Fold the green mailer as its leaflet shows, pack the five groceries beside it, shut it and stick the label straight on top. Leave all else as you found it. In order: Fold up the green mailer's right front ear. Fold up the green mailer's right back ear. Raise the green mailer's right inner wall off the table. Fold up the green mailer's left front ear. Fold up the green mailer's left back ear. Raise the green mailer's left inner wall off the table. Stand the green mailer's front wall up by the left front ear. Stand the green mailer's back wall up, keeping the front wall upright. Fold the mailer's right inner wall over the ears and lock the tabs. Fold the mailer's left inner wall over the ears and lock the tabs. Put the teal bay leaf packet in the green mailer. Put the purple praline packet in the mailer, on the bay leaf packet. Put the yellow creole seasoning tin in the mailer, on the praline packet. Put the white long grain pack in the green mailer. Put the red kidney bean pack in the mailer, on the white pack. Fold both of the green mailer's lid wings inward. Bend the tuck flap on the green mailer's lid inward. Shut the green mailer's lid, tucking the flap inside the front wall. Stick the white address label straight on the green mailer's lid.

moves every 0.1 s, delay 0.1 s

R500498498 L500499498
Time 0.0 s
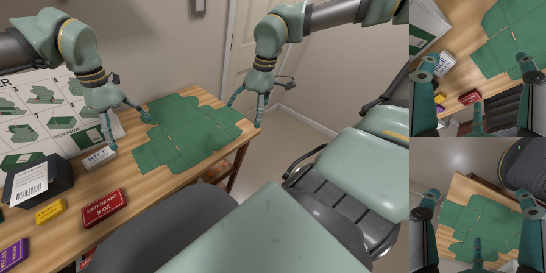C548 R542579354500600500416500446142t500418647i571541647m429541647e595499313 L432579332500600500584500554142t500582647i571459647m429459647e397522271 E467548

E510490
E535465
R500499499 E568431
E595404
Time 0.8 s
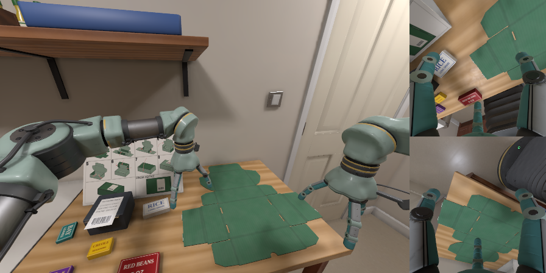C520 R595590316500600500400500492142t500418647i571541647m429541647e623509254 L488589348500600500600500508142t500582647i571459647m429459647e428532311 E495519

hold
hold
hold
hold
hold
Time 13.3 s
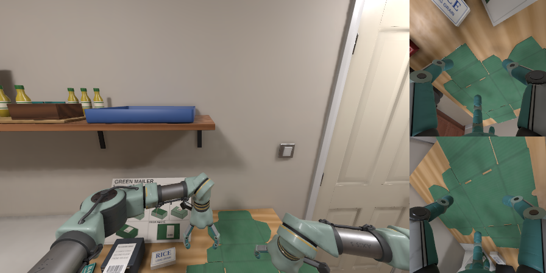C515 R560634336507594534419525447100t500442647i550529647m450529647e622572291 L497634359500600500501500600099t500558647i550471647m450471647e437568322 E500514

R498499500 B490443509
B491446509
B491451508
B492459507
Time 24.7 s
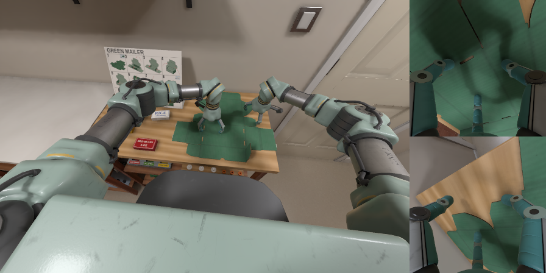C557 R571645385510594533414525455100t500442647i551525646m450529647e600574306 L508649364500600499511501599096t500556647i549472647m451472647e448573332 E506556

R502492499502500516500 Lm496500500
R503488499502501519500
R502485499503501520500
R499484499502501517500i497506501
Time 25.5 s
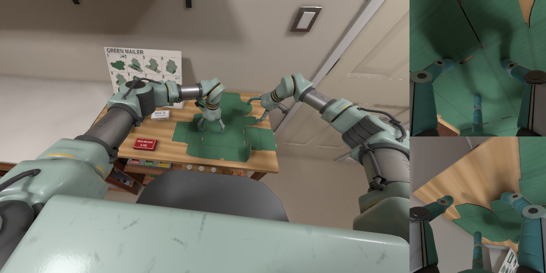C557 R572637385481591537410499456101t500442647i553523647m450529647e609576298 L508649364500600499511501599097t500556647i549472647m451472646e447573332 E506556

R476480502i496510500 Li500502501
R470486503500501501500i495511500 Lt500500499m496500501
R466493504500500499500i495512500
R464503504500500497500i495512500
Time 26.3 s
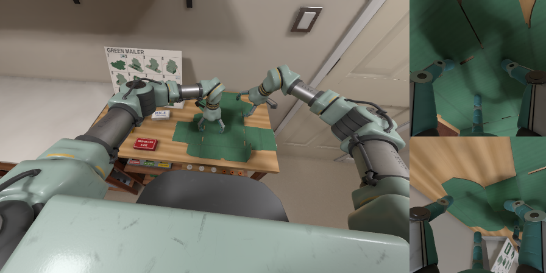C557 R554633387481591536410498456101t500442647i545538646m450529647e601574305 L508649364500600499511501599096t500556647i548472646m451472647e448573332 E506556

R471524502499500486500i502498500
R480526502499500488500i502497500
R488519501499500490500i502497500 L498509498501500500500
R495492500500500494500i502497500
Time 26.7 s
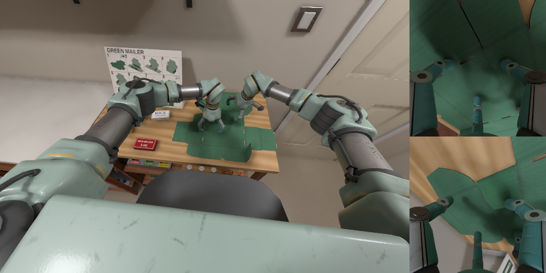C557 R544641388495594535411512456102t500442647i548536647m450529647e589574312 L508649364500600499511501599096t500556647i548472646m451472647e448573332 E506556

R501466498i502497501 Lm498500500
R513451493501500498500i503497501 Lt500500499
R526451483500501498500i502495500
R541468473499501497500i501497500
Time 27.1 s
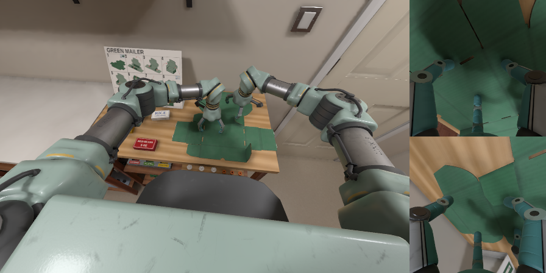C557 R544633387501594535412517456101t500442647i550532647m450529647e589568313 L508649364500600499511501599096t500556647i548472646m451472647e448573331 E506556

R550484468499500497500i500498500
R555496465499500497500
R556499465499500497500i499500500 Lt500500501
R556499464499500496500 Lm499500501
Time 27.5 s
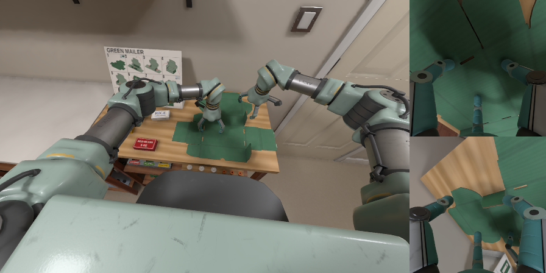C557 R561625377504594534412520456101t500442647i551529647m450529647e605562305 L508649364500600499511501599096t500556646i548472646m451472646e448573331 E506556

R556500464499500496500
R556500465499500496500 Li501501501
R553505467499500497500
R541522474
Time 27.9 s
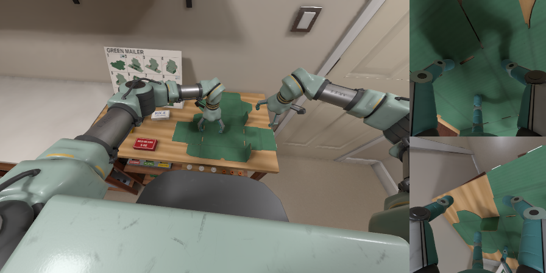C557 R581625364508594534413524456100t500442647i550529647m450529647e621561291 L508649364500600499511501599096t500556647i549472647m451472646e448573332 E506556

R526538483500500498500
R511534492e502515494
R503518497500500499500
Lt500499499
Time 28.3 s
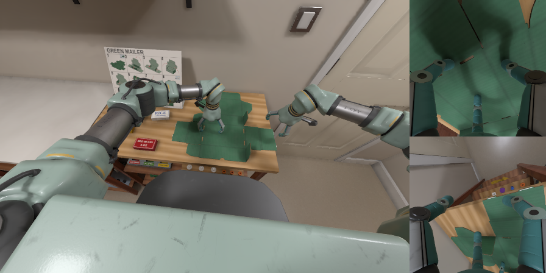C557 R592635357510594533414525456100t500442647i550529647m450529647e627565283 L508649364500600499511501599096t500556647i549472647m451472646e447573332 E506556

Lm499501501
hold
R499501500 Lt500503500i502500500m497500501
R499511500 Lm497499501
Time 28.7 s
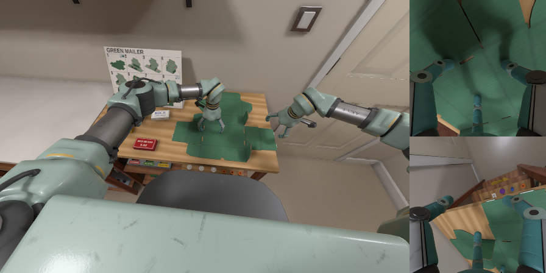C557 R593636357511594534414526456100t500442647i550529647m450529647e627565282 L508649364500600499511501599096t500555646i549472647m451472646e448573332 E506556

R498522500 Li503499501m496499501
R498524500
R497518500 L498509498
R492509500 Li504499501m495499501
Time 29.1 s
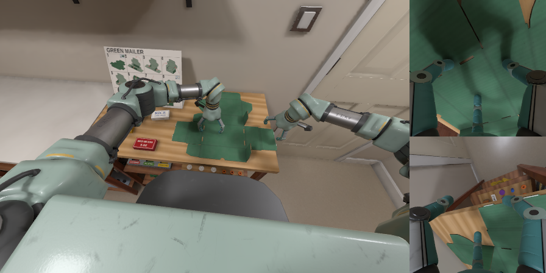C557 R592643357511594533414525456100t500442647i550529647m450529647e626568283 L508649364500600499511501599098t500558646i549472646m451472647e447573332 E506556

R487504501
R488500501500500502500
R493497500500500505500 Li504499501
R498493500501500510500i497503500 Lm494498501
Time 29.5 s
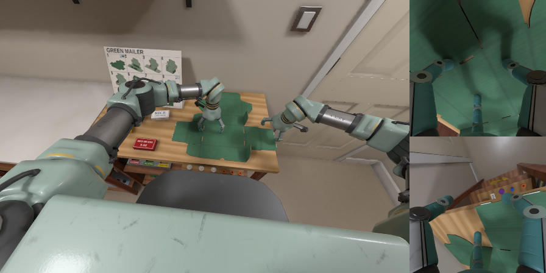C557 R590645358510594533414525456101t500442647i553524647m450529647e624570284 L508649364500600499511501599098t500558646i549472646m452472647e447573332 E506556

R501490500502500515500i497504500 Li505499501m493498500
R503486499502501519500
R502484499503501520500i496505500
R500482500502501517500i496506500 Lm492498500
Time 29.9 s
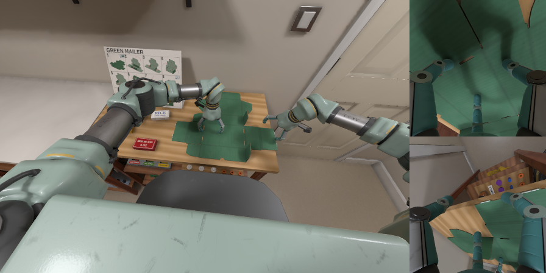C557 R590642357494594535411510456101t500442647i554523646m450529647e628570279 L508649364500600499511501599098t500558646i549471647m452471647e447573332 E506556

R496482500502500514500i495507500 Li506498501
R491479502501500511500i495508501 Li506498500m491498500
R485477502501501509500i494509501
R478477502501501507500i493510501
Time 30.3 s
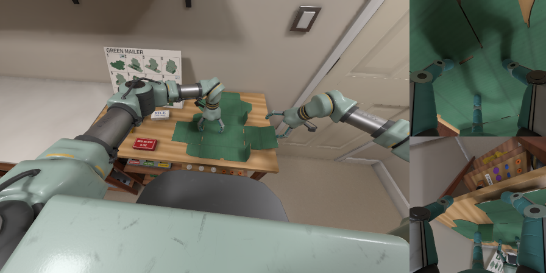C557 R589636358479591536411497455101t500442647i555523646m450529647e631569274 L507649364500600499511501599098t500558646i549471647m451471647e447573332 E506556

R474479503i492511500
R474484503i491513500 Lm491498499
R479490502i493512500 Li507498500
R502500500i494511500e501498499 Lm491498500
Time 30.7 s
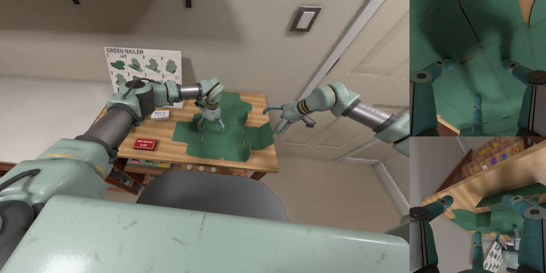C557 R582628359475590537411494455100t500442647i548530646m450529647e631568276 L507649364500600499511501599100t500558646i549472646m448471646e447573332 E506556

R526508497 Lm495498500
R535516496501501501500i498506500 Li507498501
R529523496501501502500i499503500 Lt500500501m497499501
R521527497501500503500i501501500 Lm498500501
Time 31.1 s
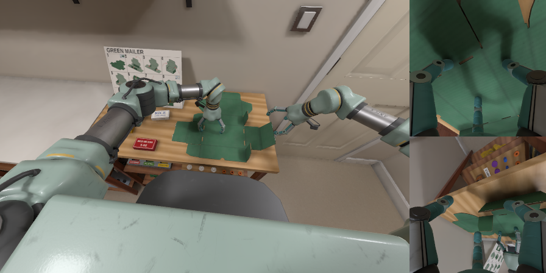C557 R590632358475589537411493456100t500442647i544538646m450529647e632567272 L508649364500600499511501599102t500558646i549471646m446470646e448573332 E506556

R517528497i502499500 Li508498501m498500501
R511525498500500502500i503498501 Lm499500500
R504520499i503498501 Lt500498500i499501501m503501501
R497512500i504493500 Lt500494500i492504500m509504501
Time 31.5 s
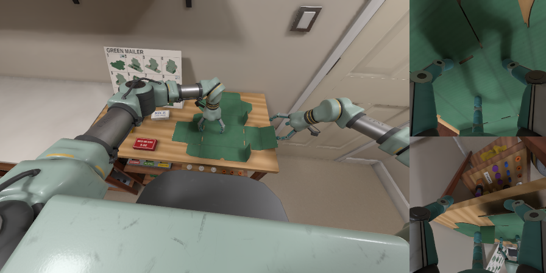C557 R596642357472588537411490456101t500442647i547536647m450529647e632572270 L508649364500600499511501599102t500558647i550471647m447470647e447573332 E506556

R490505501i503493500 Lt500490500i488507500m513507501
R478501502501500501500 Lt500491500
R467500503501500503500 Lt500493500i490506500m512506500
R461499504 Lt500498500i493504500m509504500
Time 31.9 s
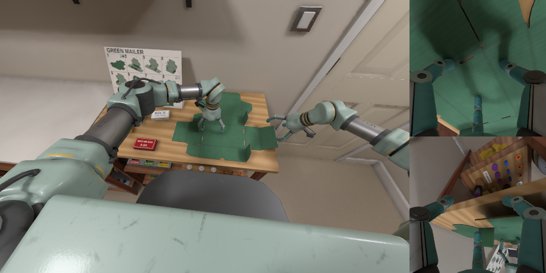C557 R591644357471588538411490456100t500442647i550529647m450529647e632574271 L508649364500600500511500599095t500552647i548473646m448471647e447573332 E506556

R462497504 Lt500501500i496502500m507503500
R470486504 Lt500502500i497501501m504501501
R478474503 Lt500503500i498501501m503501501
R478461502500501498500i500501500 Lt500504500i499500501m502501501
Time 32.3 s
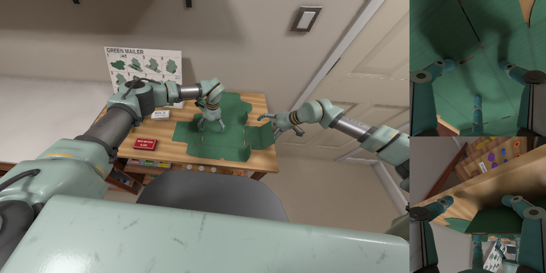C557 R580642359469587538411488456100t500442647i550528647m450529647e629575275 L508649364500600500511500599093t500552647i548473646m451472646e447573332 E506556

R472455503499500496500e495478518 Lm501500501
R463456504499500495500e489478526 Lt500504500i500500501
R455462505499500494500e482482532
R449472505499500494500i499503500e476487536 Li500499501
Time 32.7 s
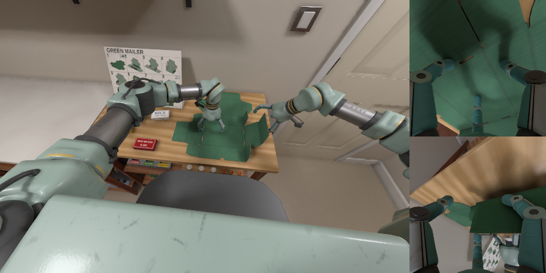C557 R570627360473589538411492456100t500442647i551527647m450529647e627569280 L508649364500600499511501599095t500554646i549472646m451472646e447573332 E506556

R448482505499500494500e472490537
R456490504 Lt500502500
R469491503499500497500i498503500
R492476501500501498500i498503499 Li501500501m500500501
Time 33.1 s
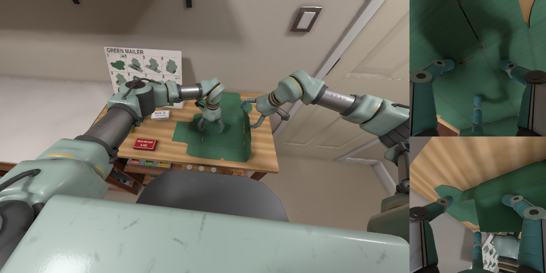C557 R554621361478590537410497456100t500442647i551529647m450529647e619565292 L508649364500600499511501599096t500555646i548472646m451472646e448573331 E506556

R511458499 L498507498
R525450497 L498498498
R526457495499500499500i500501500 L497486498
R505477494493500496500i501500500 L495468496501499500500t500502500i502499500m499499500
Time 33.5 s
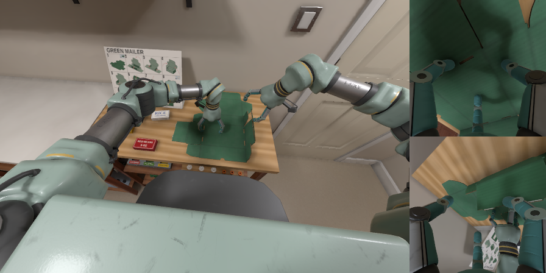C557 R558608361480591537410498456100t500442647i549531646m450529647e620558292 L508649363500600499511501599097t500556646i549472647m450472647e448573331 E506556

R479495492486501493500i501498501 L492452495502497499500
R458509490481502490500 L486459491504491498500i501499500
R452513490480502489500 L481475488506485497500
R455517491480502489500i500499500 L477490485507480497500
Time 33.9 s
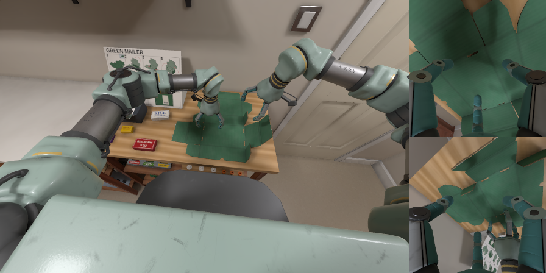C557 R551607358488597522409498458100t500442647i550530647m450529647e614552298 L504636362501600503505497600100t500558646i550471647m450471647e441565332 E506556

R462522493481502490500 L476496484508478497500
R472535494486502492500 L476498483508478497500
R479547494 L476499483508478497500e469512492
R488558495 L476499483507478497500
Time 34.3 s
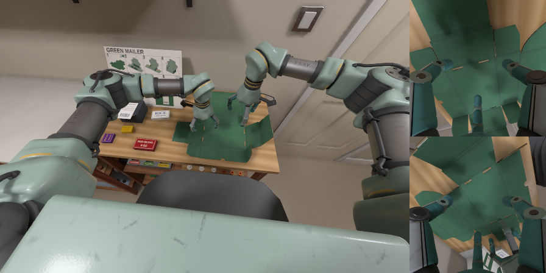C557 R540617355500600501408500460100t500442647i550529647m450529647e597551310 L497634356503599513478488597100t500558646i550471647m450471647e429566331 E506556

R495562497500500500500 L475500482507478497500
R499564498 L475499483508478497500
R500560499 L475499483508478497500
R500545499 L475499483508478497500
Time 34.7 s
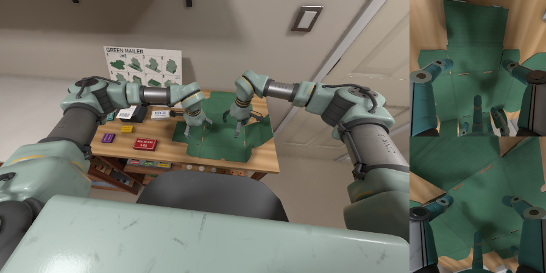C557 R537639354500600500408500460100t500442647i550529647m450529647e592564312 L488634351502597523453481586100t500558646i550471647m450471647e418569327 E506556

R500527499 L476500483508479497500e480499493
R500516499 L477504484507480497500e484494495
R500513498 L480507485506482497500e489492497
R501513498 L487507490504488498500
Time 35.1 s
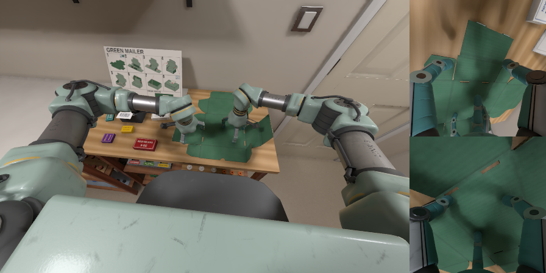C557 R537649355500600501408500460100t500442647i550529646m450529646e590573311 L479635346499595533432476569100t500558646i550471647m450471647e411569325 E506556

L494504495502494499500
hold
Ri499501501
hold
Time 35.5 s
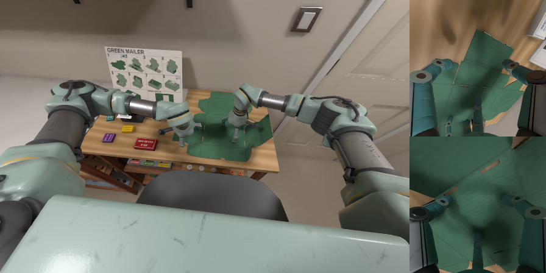C557 R537649356499600501408500461100t500442647i551528646m451529646e590573312 L477637345498594535426475562100t500558646i550471647m450471647e410569325 E506556

Rm498501501
Ri499501502
L501500501
Rt500499500i498501502m497501501
L501500501
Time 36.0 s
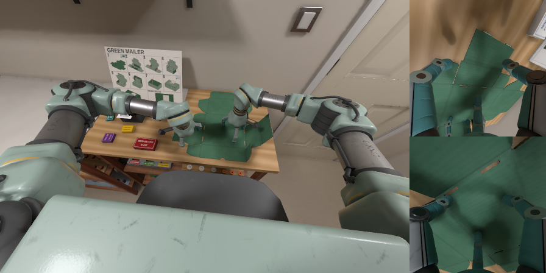C557 R537649356499600500408499461100t500442647i551529646m451529646e590573312 L477637345498594535426475563100t500558646i550471647m450471647e410569325 E506556

Ri498502502
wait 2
Rm496501501 L501511500e505499502
L501522500e505505501
Ri498502501 L500525500
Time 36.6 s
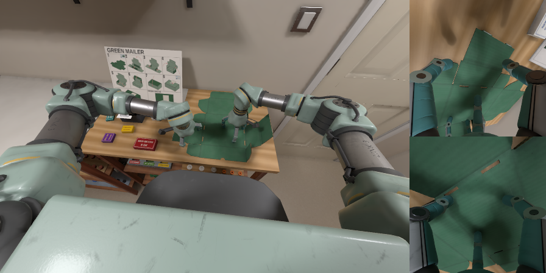C557 R537649356499600500408499460100t500442647i551529647m451529646e590573312 L477638346498594535426475563100t500558646i550471647m450471647e410569326 E506556

L501518500
L507509499
Rm495502501 L513503499
L512501499500500498500
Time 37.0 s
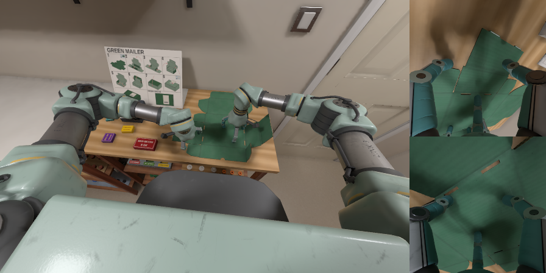C557 R537649356499600500408499460100t500442647i551529647m451529646e590573312 L478645346498594535426475563100t500558646i551472646m450471647e412571326 E506556

L506499500500500496500
Ri497503501 L500496500499500490500i499496500
L497492500499500484500
L496488500498499481500
